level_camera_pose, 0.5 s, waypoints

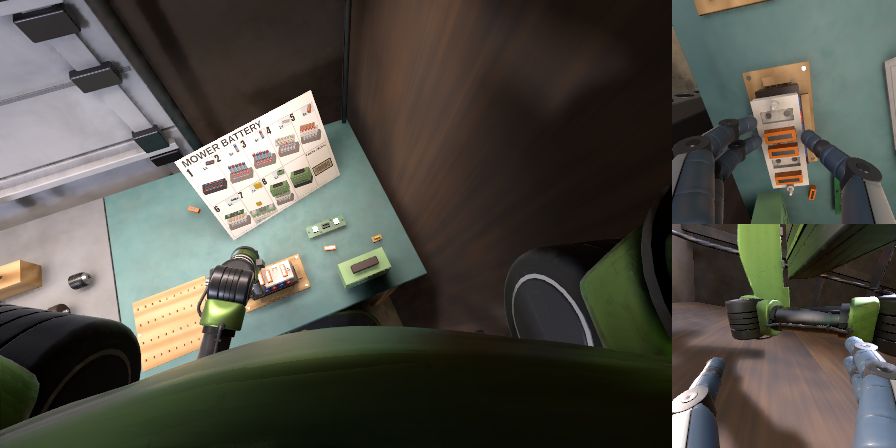R 229 519 -60, 3 -99 -13, 9 13 -99, 126, tips 0 -75 146, 12 74 147, -12 74 147. L -213 827 176, 1 100 -2, -13 2 99, 44, tips 0 27 146, 12 -37 147, -12 -31 148. Base. Head -7 68. Camera 1794, 0 93 37, 100 0 0
R557630235503401487509513401126t500500500i500500500m500500500 L447707294501600498487502599044t500500500i500500500m500500500 B500500500 E500500

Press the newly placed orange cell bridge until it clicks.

L447707294501600498487502599047t500505499i500506500m500499499
